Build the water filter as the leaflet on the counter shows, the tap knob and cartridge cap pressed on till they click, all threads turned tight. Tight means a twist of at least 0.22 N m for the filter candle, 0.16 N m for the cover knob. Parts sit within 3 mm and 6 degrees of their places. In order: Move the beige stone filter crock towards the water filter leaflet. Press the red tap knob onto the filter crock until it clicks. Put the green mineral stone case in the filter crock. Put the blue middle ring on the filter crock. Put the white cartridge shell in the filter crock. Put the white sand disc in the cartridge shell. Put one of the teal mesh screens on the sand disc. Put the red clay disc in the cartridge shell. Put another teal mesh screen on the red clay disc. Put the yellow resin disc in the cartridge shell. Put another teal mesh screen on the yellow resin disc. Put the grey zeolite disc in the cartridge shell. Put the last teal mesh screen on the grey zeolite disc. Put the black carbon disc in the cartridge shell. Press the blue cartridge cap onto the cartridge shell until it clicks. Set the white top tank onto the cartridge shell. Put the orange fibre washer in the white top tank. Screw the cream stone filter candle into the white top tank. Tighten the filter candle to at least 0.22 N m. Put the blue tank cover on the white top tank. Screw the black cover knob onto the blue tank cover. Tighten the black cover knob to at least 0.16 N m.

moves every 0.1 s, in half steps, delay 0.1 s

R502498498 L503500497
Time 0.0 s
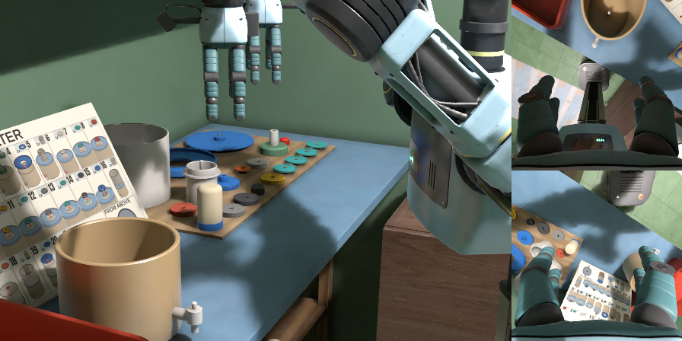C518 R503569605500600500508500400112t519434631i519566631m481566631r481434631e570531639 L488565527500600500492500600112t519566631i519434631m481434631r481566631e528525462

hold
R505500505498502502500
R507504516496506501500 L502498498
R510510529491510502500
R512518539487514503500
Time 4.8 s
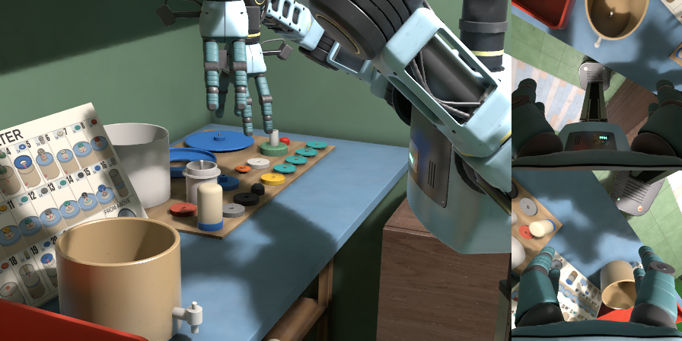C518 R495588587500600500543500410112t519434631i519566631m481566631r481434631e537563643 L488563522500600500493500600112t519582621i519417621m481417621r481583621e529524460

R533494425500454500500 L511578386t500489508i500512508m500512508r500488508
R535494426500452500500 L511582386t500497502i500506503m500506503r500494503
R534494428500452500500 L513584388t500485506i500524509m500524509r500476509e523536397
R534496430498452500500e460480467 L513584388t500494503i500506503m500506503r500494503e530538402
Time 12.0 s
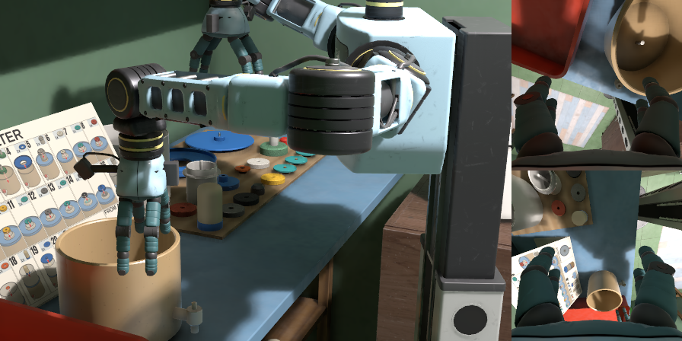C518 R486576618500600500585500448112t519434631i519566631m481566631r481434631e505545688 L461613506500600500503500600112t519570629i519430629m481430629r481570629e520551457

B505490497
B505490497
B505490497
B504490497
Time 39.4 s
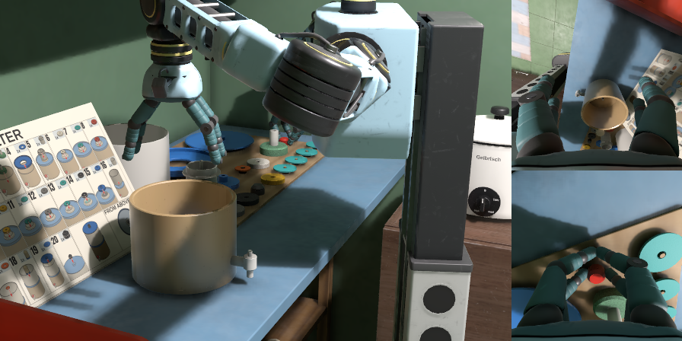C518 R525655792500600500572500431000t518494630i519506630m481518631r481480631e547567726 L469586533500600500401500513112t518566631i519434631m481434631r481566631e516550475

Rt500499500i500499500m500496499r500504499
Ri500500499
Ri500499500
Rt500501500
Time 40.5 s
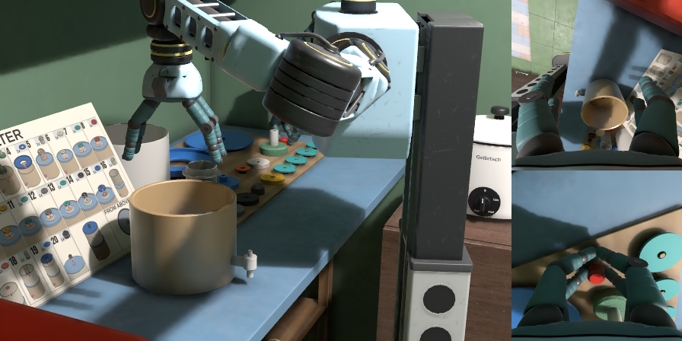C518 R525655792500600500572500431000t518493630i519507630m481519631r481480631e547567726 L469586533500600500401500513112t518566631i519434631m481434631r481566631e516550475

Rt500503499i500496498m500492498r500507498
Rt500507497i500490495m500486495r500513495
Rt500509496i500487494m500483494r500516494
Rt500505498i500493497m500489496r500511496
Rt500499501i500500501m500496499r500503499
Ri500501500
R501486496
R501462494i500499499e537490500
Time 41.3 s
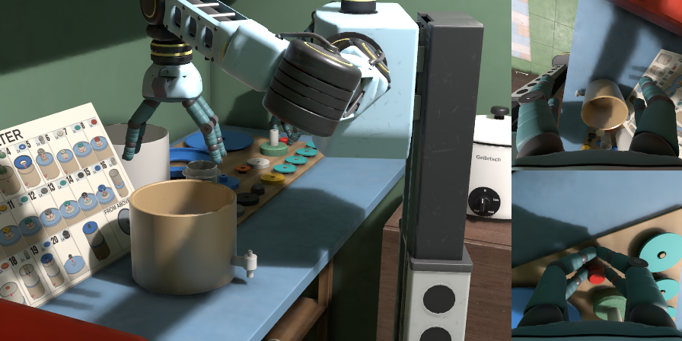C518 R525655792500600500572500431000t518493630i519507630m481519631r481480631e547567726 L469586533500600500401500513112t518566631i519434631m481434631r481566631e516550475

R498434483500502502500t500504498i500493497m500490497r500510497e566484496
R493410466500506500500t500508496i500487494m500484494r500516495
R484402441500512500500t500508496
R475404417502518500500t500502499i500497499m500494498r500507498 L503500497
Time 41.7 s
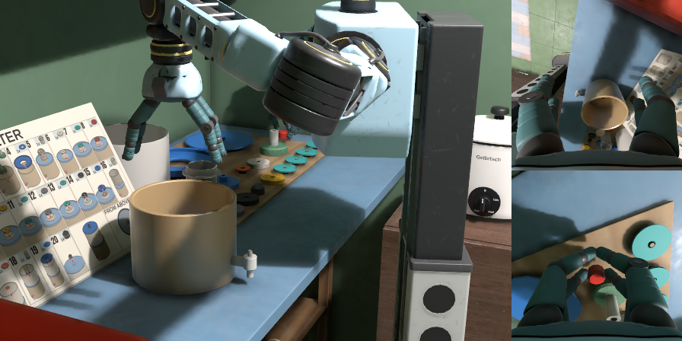C518 R524647790500600499572499430000t518493630i519505629m481518631r481480631e556565726 L469586534500600500401500513112t518566631i519434631m481434631r481566631e516550475

R467426390502524500500t500499500i500501500m500497499r500503499
R461454372500528500500e579484468
R457482359500530500500r500504499e564490471
R456502355498530500500t500502499i500497499m500493498r500507498e546496477
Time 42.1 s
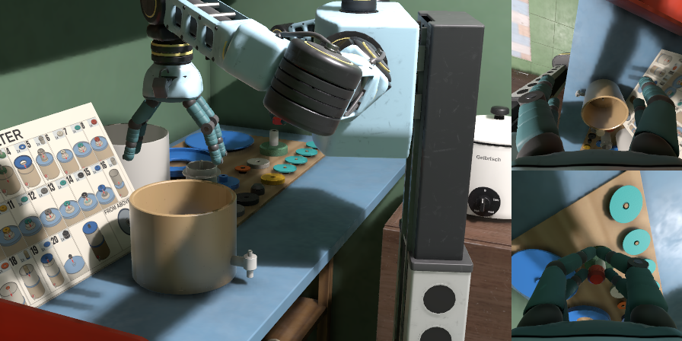C518 R520635775500600501563501422000t518492630i519507629m481519631r481480631e571561721 L470586533500600500401500513112t518566631i519434631m481434631r481566631e516550475

R457516351498530502500t500506498i500491496m500487496r500513496
R455524351496530501500t500509496i500488494m500484494r500516494
R455528351496530501500t500505498i500492496m500488496r500512496
R455528351496530501500t500499500i500501500m500497499r500503499e495502503
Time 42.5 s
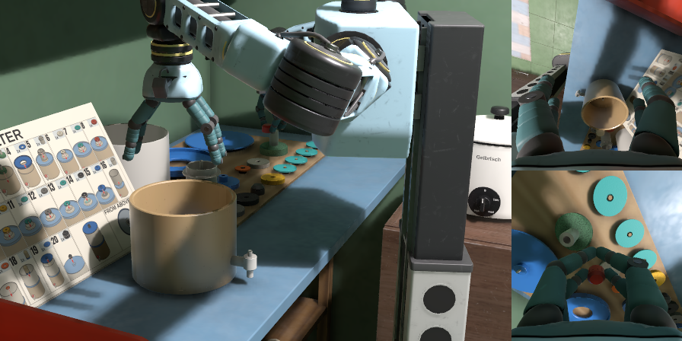C518 R513636752500600502549502413000t518494629i519505629m481518631r481480631e578559718 L470586533500600500401500513112t518566631i519434631m481434631r481566631e516550475

R457528351496530501500r500503499
R457528351496530501500
R460526358496528501500
R465524371496526501500t500504498i500494497m500490496r500510497e459508520
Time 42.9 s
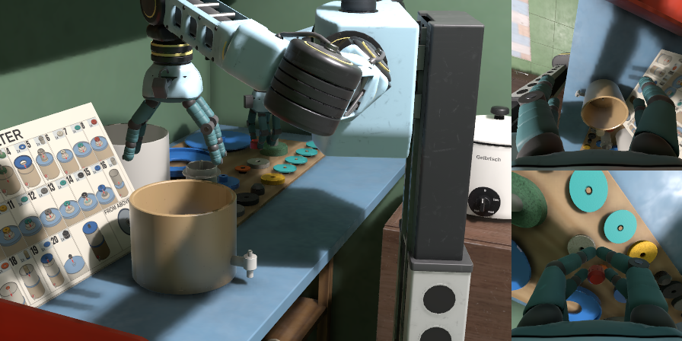C518 R505640730500600502534502406000t518492630i519507629m481519631r481480631e576559719 L470586533500600500401500513112t518566631i519434631m481434631r481566631e516550475

R473520398498520500500t500508497i500488494m500484494r500516495e461512520
R481514428498514500500t500508497i500488494
R489508459t500502500i500497499m500494498r500506498
R497504477t500499500i500501500m500497499r500503499
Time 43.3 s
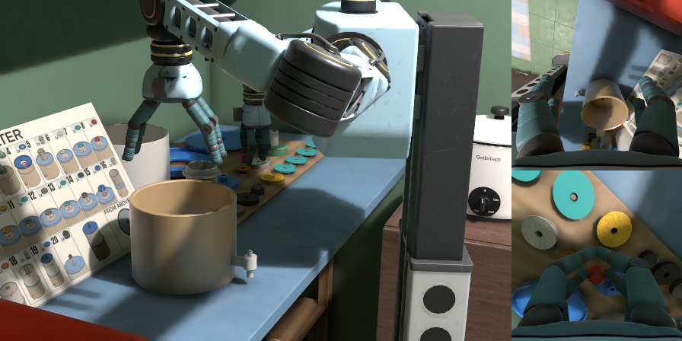C518 R500644712500600501523501403000t518494629i519505628m481518630r481481630e570560721 L469586533500600500401500513112t518566631i519434631m481434631r481566631e516550475

Rt500499500
hold
Rt500502499i500497499m500493498r500507498
Rt500506498i500491496m500487496r500513496
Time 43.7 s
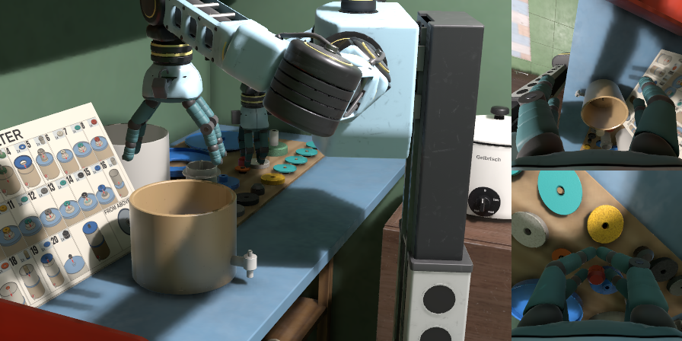C518 R499644709500600501521501402000t518492630i519507629m481519631r481480631e569561722 L469586533500600500401500513112t518566631i519434631m481434631r481566631e516550475

Rt500508496i500488494m500484494r500516494
Rt500505498i500492497m500489496r500512496
Rt500499500i500500501m500497499r500503499
Rt500499501i500501501
hold
R502500500r500504499
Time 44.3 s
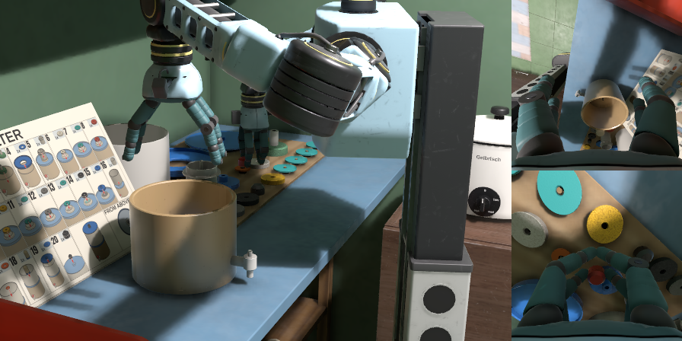C518 R499644709500600501521501402000t518492630i519507630m481518631r481480630e569561722 L469586533500600500401500513112t518566631i519434631m481434631r481566631e516550475

Rt500504498i500494497m500491497r500510497
Rt500508496i500488494m500485495r500516495
Rt500508496i500488494m500484494
Rt500501499i500497499m500494498r500506498
Rt500499500i500501500m500497499r500503499
hold
B499501500
Rt500502499i500497498m500493498r500507498 B496505500
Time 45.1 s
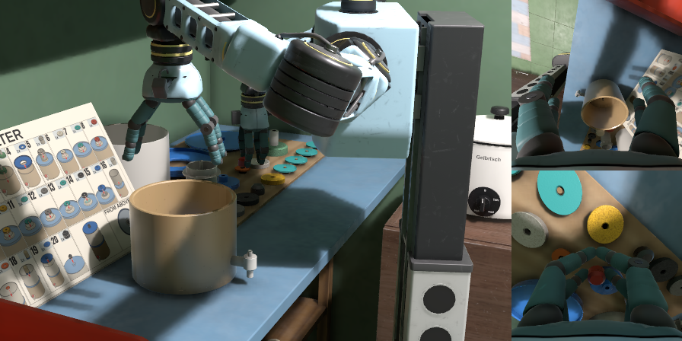C518 R499645709500600501521501402000t518492629i519507629m481519630r481480630e569561722 L469586533500600500401500513112t518566631i519434631m481434631r481566631e516550475

Rt500506498i500490496m500487496r500513496 B489513500
Rt500508497i500488495m500484495r500516495 B481522500
Rt500504499i500493498m500490497r500510497 B474530499
Rt500499500i500501500m500497499r500503499 B468537499
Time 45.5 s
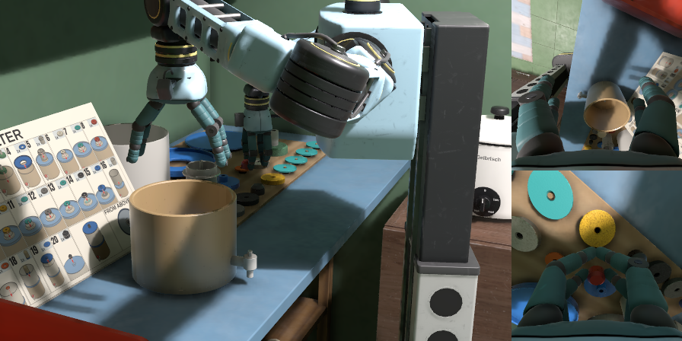C518 R503645705500600500521500402000t518493629i519505629m481518630r481481630e573561717 L473586529501600500401501513112t518566631i519434631m481434631r481566631e520550470

Ri500501500 B463543499
B460548499
B457551499
Rt500505499i500494497m500490497r500510497 B456552499
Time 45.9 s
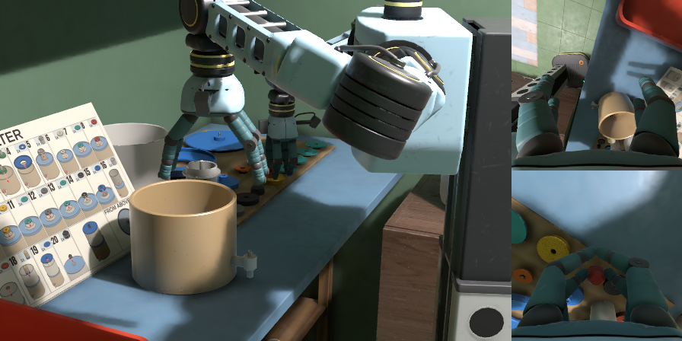C518 R517645686500600500521500402000t518492629i519507629m481519631r481480631e587561698 L487586510500600500401500513112t518566631i519434631m481434631r481566631e533550451

Rt500508496i500488494m500484494r500516494 B456551499
B458549499
Rt500501500i500499500m500495499r500505499 B461546500
Rt500499501i500501500m500497499r500503499 B465541500
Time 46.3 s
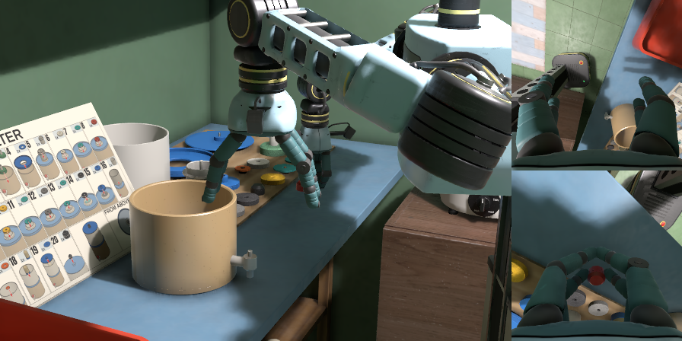C518 R534644663500600501521501402000t518494629i519505629m481517630r481481630e604561675 L504586487500600501401500513112t518566631i519434631m481434631r481566631e549550429

Rt500499501 B470534500
B477527499
R499502506t500502499i500496499m500493498r500507498 B485519499
Rt500506497i500490496m500487495r500513496 B492510500
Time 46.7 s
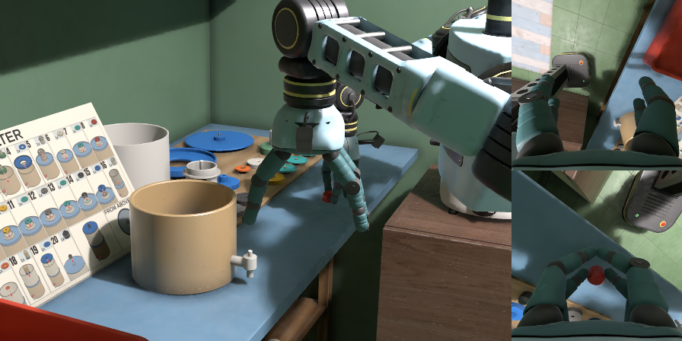C518 R546644646500600501521501402000t518492630i519507629m481518631r481480630e615561659 L515586470500600501401500513112t518566631i519434631m481434631r481566631e561550413

Rt500508496i500488494m500484494r500516494
Rt500504498i500494497m500490496r500510497
Rt500499500i500501500m500497499r500503499
Rt500499501i500501501
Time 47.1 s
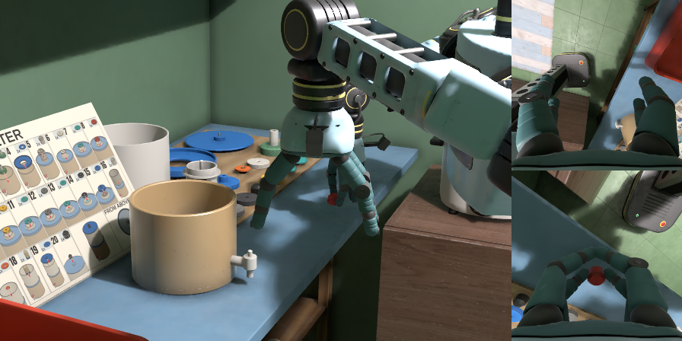C518 R548645644500600501521501402000t518493629i519505628m481517630r481481630e617561656 L517586468500600500401500513112t518566631i519434631m481434631r481566631e563550410

hold
hold
Rt500505498i500493497m500490497r500510497
Rt500509496i500488494m500484495r500516495
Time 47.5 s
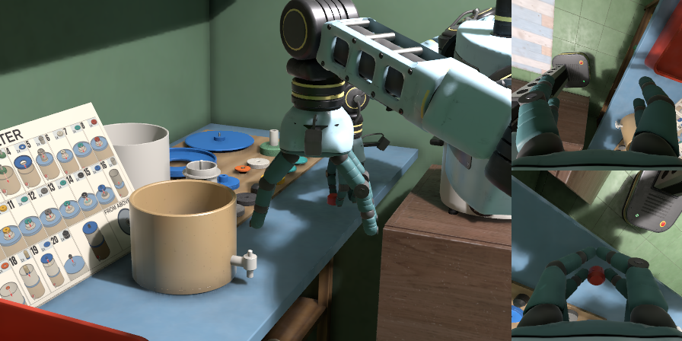C518 R548644644500600501521501402000t518492630i519507630m481518630r481480630e617561657 L517586468500600500401500513112t518566631i519434631m481434631r481566631e563550410

hold
Rt500501500i500499500m500495499r500505499
Rt500499500i500501500m500497499r500503499
Rt500499500m500497499r500503499
hold
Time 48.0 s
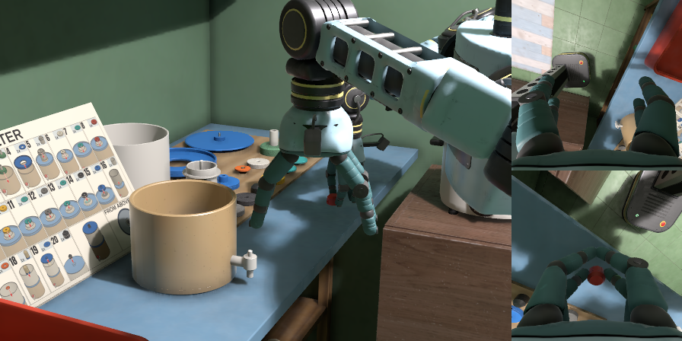C518 R548645644500600501521501402000t518493630i519507630m481518631r481480631e617561657 L517586468500600500401500513112t518566631i519434631m481434631r481566631e563550410

Rr500504499
Rt500505498i500493497m500490496r500511497
Rt500508496i500488494m500484494r500516494
Rt500507497i500489495m500486495r500515495
Rt500500501i500499500m500496499r500504499
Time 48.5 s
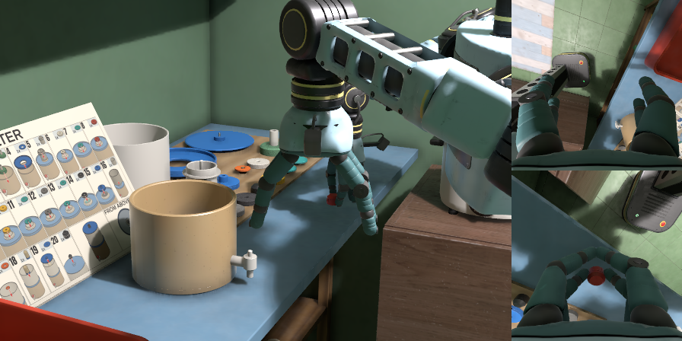C518 R548645644500600501521501402000t518494629i519505629m481517630r481481631e617561657 L517586468500600500401500513112t518566631i519434631m481434631r481566631e563550410

Rt500499500i500501500m500497499r500503499
Rt500499500m500497499r500503499
hold
Rt500503499i500495498m500492497r500508497
Rt500507497i500489495m500486495r500514495
Rt500508496i500488494m500485494r500515494
Rt500506498i500491496m500487496r500513496
Rt500499501i500501501m500497500r500503500
hold
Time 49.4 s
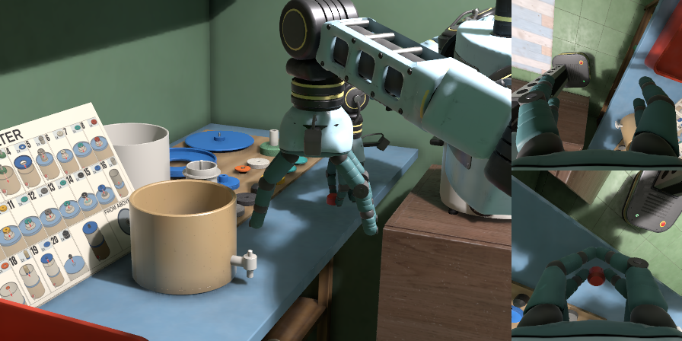C518 R548645644500600501521501402000t518494629i519505629m481517630r481481630e617561657 L517586468500600500401500513112t518566631i519434631m481434631r481566631e563550410

Rm500497499r500503499
hold
Rt500503498i500496498m500493497r500507497
Rt500507497i500490495m500487495r500513496
Rt500508496i500488494m500485494r500515495
Rt500503498i500495497m500491497r500509497
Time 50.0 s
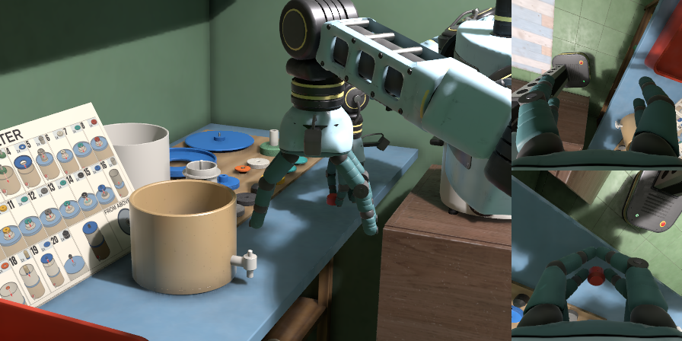C518 R548645644500600501521501402000t518493629i519506629m481517630r481481630e617561657 L517586468500600500401500513112t518566631i519434631m481434631r481566631e563550410

Rt500499500i500501500m500497499r500502499
hold
Rm500497499r500503499
Ri500499500r500504499
Rt500505498i500493497m500490497r500511497
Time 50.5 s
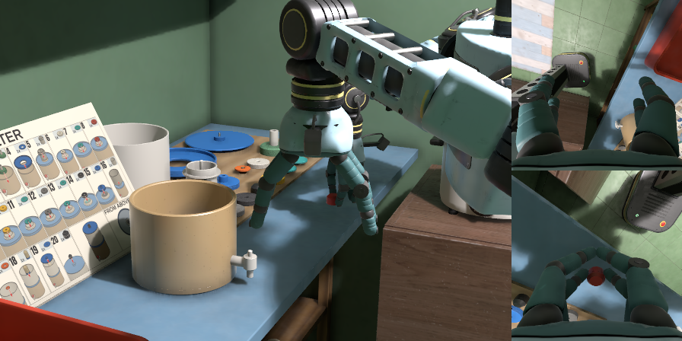C518 R548645644500600501521501402000t518492629i519507629m481518630r481480630e617561657 L517586468500600500401500513112t518566631i519434631m481434631r481566631e563550410

Rt500508496i500488494m500485494r500516494
Rt500507497i500489495m500486495r500514495
Rt500500501i500499500m500497499r500503499
Rt500499501i500501500m500498499
Ri500501500
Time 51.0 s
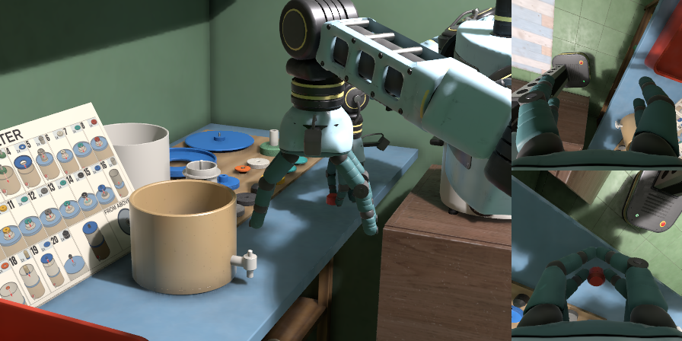C518 R548645644500600501521501402000t518493630i519506629m481517630r481481630e617561657 L517586468500600500401500513112t518566631i519434631m481434631r481566631e563550410

Rm500497499
Rt500503499i500496498m500493498r500507498
Rt500507497i500490495m500487495r500513496
Rt500508496i500488494m500485494r500515495
Rt500503499i500494498m500491498r500509498
Rt500499501i500500501m500498500r500502500
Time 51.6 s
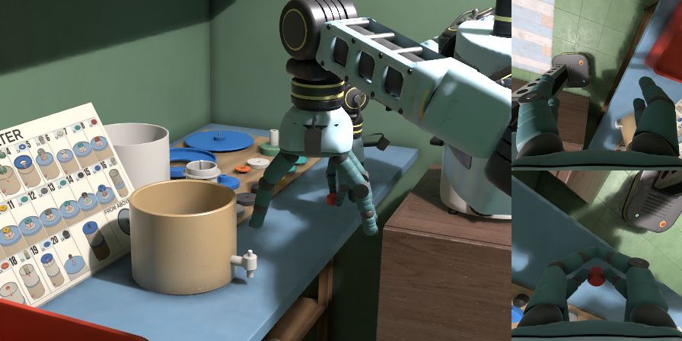C518 R548645644500600501521501402000t518494629i519506629m481517630r481482630e617561657 L517586468500600500401500513112t518566631i519434631m481434631r481566631e563550410

Rt500498501i500501501
Rt500499500m500497499r500503499
Rt500502499i500497499m500494498r500506498
Rt500506497i500491496m500488496r500512496
Rt500508496i500488493m500485494r500515494
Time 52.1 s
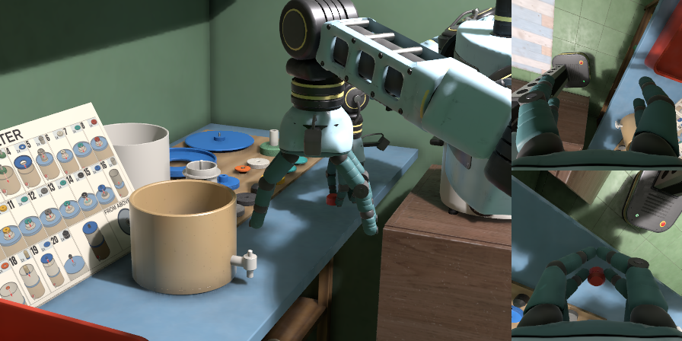C518 R548645644500600501521501402000t518493630i519506629m481517631r481481631e617561657 L517586468500600500401500513112t518566631i519434631m481434631r481566631e563550410

Rt500505497i500492496m500489496r500511496
Rt500499500i500501500m500498499r500502499
hold
hold
hold
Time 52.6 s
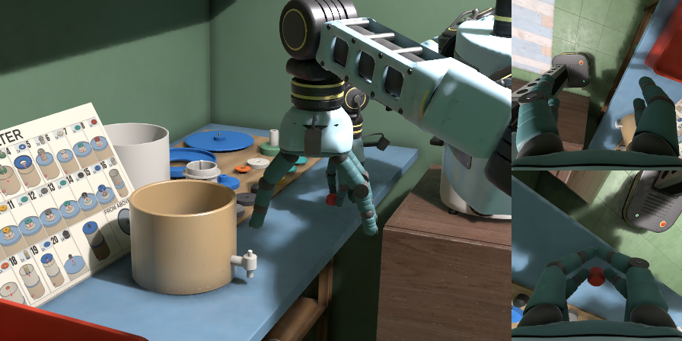C518 R548645644500600501521501402000t518492629i519507629m481518630r481481630e617561657 L517586468500600500401500513112t518566631i519434631m481434631r481566631e563550410

Rt500503499i500495498m500492498r500508498
Rt500507497i500489495m500486495r500514495
Rt500508496i500488494m500485494r500515494
Rt500505498i500492496m500489496r500511496
Rt500499501i500501501m500498500r500502500
hold
R501482496i500501500m500498499
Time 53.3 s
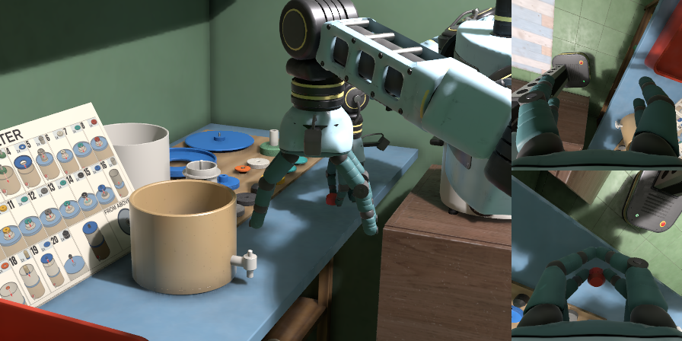C518 R548645644500600501521501402000t518493629i519505629m481517630r481481630e617561657 L517586468500600500401500513112t518566631i519434631m481434631r481566631e563550410

R497458493m500496499r500504499
R482450469500502500500t500505497i500493496m500490496r500510496
R461456436500504500500t500508496i500488494m500485494r500515494
R443472405500508500500i500489495m500486495r500514495
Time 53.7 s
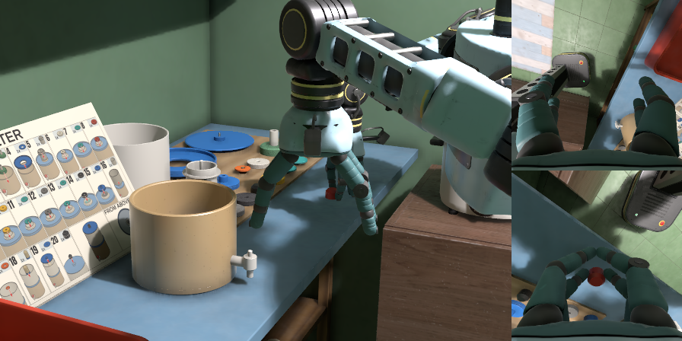C518 R547640643500600501520501402000t518493630i519506629m481517631r481481631e618560656 L517586468500600500401500513112t518566631i519434631m481434631r481566631e563550410

R433484387500508500500t500500501i500500501m500497499r500503499
R431490378500510500500t500499501i500501501m500498500r500502500
R434494373498508502500m500498499
R443494371498508502500i500499499m500497499r500503499
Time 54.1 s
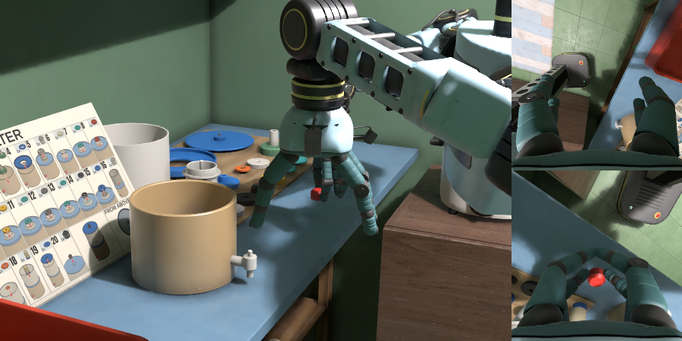C518 R537636627500600501516501401000t518493630i519506630m481517631r481481630e602562661 L516586468500600500401500513112t518566631i519434631m481434631r481566631e563550410

R450494366498508502500t500505498i500493497m500490497r500510497
R457494363498510502500t500508496i500488494m500485495r500515495e351510477
R463494361500510502500t500507496i500489495m500486495r500514495e350504465
R470494360500510502500t500499500i500500499m500497499r500503499
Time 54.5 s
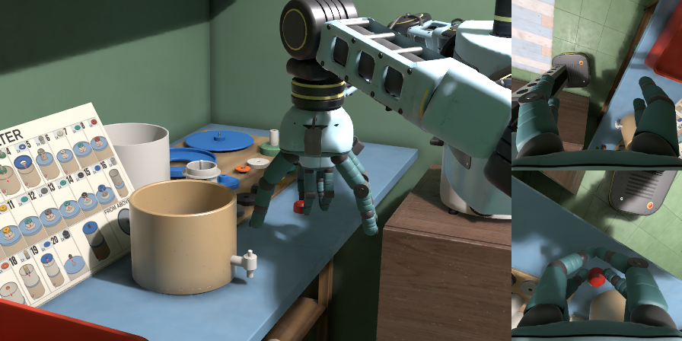C518 R528636606500600501511501401000t518493630i519505629m481517630r481482630e579564660 L517586468500600500401500513112t518566631i519434631m481434631r481566631e563550410

R478494360498508502500i500501500m500498499r500502499
R483494371498508502500
R490496389498506500500r500503499
R493496419498506500500t500505498i500493497m500490497r500510497
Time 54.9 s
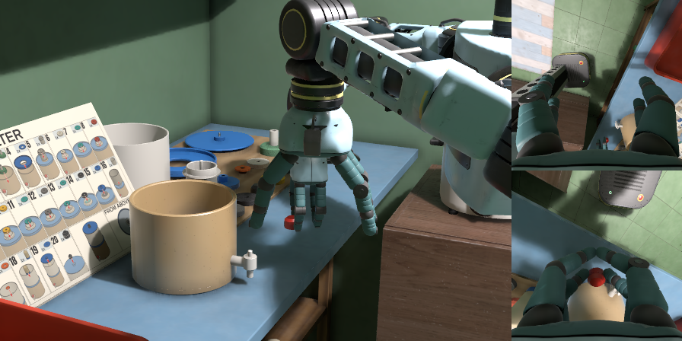C518 R523635584500600501506501400000t518492630i519507629m481517630r481481630e556565651 L516586468500600500401500513112t518566631i519434631m481434631r481566631e563550410

R498498446t500508496i500488494m500485494r500515494
R498498471t500507497i500489495m500487495r500514495
R501498486t500499500i500500501m500497499r500503499
R501500494i500501501m500498500r500502500
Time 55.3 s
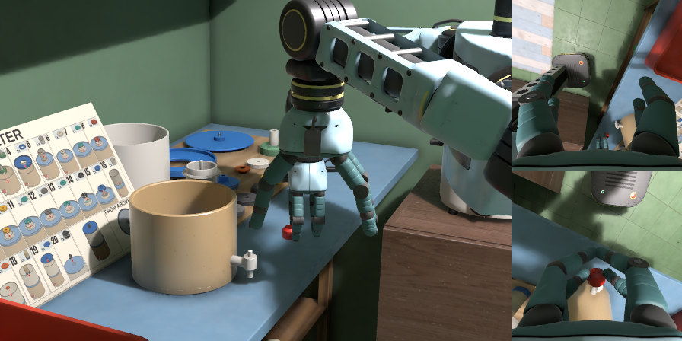C518 R522634573500600501504501400000t518494629i519505629m481516630r481482630e546566644 L516586468500600500401500513112t518566631i519434631m481434631r481566631e563550410

hold
Ri500500499m500497499
Rt500505498i500493496m500490496r500510497
R502498500t500508497i500488494m500485494r500515495
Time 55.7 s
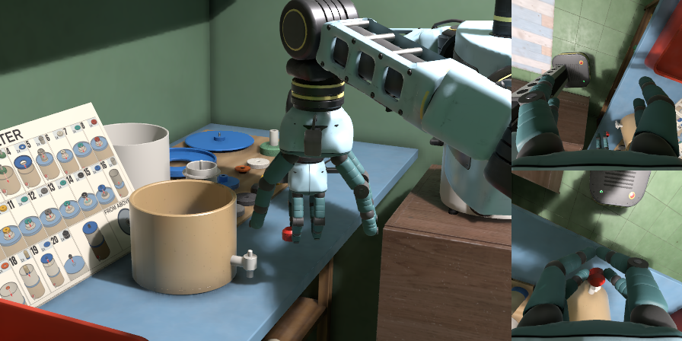C518 R522634572500600500504500400000t518492630i519507630m481517631r481481631e546567643 L517586468500600500401500513112t518566631i519434631m481434631r481566631e563550410

Ri500490495m500487495r500514495
Rt500500501i500500501m500498499r500503499
Rt500499501i500502501r500502500
Rr500502499
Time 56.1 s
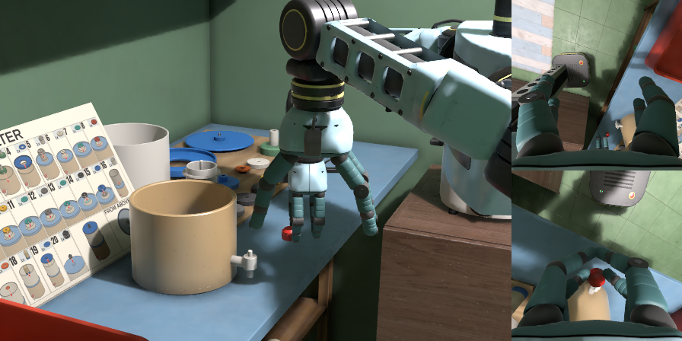C518 R522634572500600500504500400000t518493629i519505629m481516630r481482631e546567643 L517586468500600500401500513112t518566631i519434631m481434631r481566631e563550410

hold
Rt500504498i500495497m500492498r500508497
Rt500507496i500488494m500486495r500514495
Rt500508496i500488494r500514495
